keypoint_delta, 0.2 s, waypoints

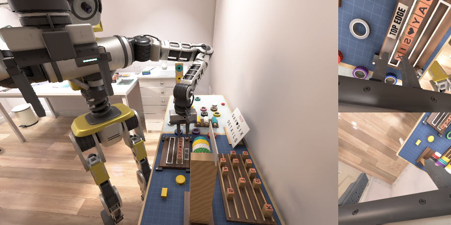R -181 116 267, 0 100 0, 78 0 63, 110. L 39 445 553, 0 100 0, -100 0 -4, 25. Base. Camera 526, -3 51 86, 100 5 0

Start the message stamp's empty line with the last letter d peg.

R500500500 L525498492499499485494501510 B500500500
